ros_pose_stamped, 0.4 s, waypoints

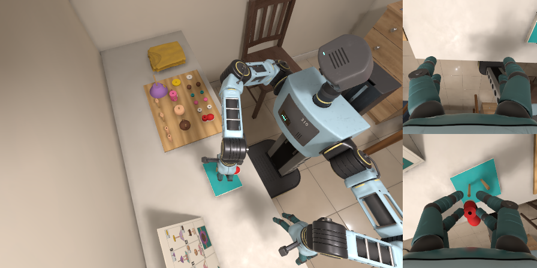R 478 61 180, 5 -2 -100, -40 -92 0, 21, tips 19 -18 131, 19 18 131, -19 18 131, -19 -18 131. L 377 362 211, 0 0 -100, 0 -100 0, 112, tips 19 66 131, 19 -66 131, -19 -66 131, -19 66 131. Base. Camera 635 244 945, -16 -43 -89, -92 39 -2
right_pose: {position: {x: 0.4781, y: 0.0610, z: 0.1798}, orientation: {x: 0.978, y: -0.206, z: 0.027, w: 0.004}}
right_gripper: {position: 0.0206}
right_thumb: {thumb_x: 0.0186, thumb_y: -0.0185, thumb_z: 0.1315}
right_index: {index_x: 0.0186, index_y: 0.0183, index_z: 0.1307}
right_middle: {middle_x: -0.0186, middle_y: 0.0183, middle_z: 0.1312}
right_ring: {ring_x: -0.0186, ring_y: -0.0183, ring_z: 0.1310}
left_pose: {position: {x: 0.3772, y: 0.3621, z: 0.2108}, orientation: {x: 1.000, y: 0.000, z: -0.001, w: 0.000}}
left_gripper: {position: 0.1117}
left_thumb: {thumb_x: 0.0186, thumb_y: 0.0661, thumb_z: 0.1310}
left_index: {index_x: 0.0186, index_y: -0.0661, index_z: 0.1310}
left_middle: {middle_x: -0.0186, middle_y: -0.0661, middle_z: 0.1310}
left_ring: {ring_x: -0.0186, ring_y: 0.0661, ring_z: 0.1310}
base: {forward: 0.0000, left: 0.0000, turn_left: 0.000}

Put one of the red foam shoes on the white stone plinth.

right_pose: {position: {x: 0.4939, y: 0.0553, z: 0.1754}, orientation: {x: 0.977, y: -0.210, z: 0.027, w: 0.005}}
right_gripper: {position: 0.0209}
right_thumb: {thumb_x: 0.0186, thumb_y: -0.0181, thumb_z: 0.1314}
right_index: {index_x: 0.0186, index_y: 0.0186, index_z: 0.1309}
right_middle: {middle_x: -0.0186, middle_y: 0.0103, middle_z: 0.1283}
right_ring: {ring_x: -0.0186, ring_y: -0.0120, ring_z: 0.1291}
left_pose: {position: {x: 0.3772, y: 0.3621, z: 0.2107}, orientation: {x: 1.000, y: 0.000, z: -0.001, w: 0.000}}
base: {forward: -0.0001, left: -0.0001, turn_left: 0.000}
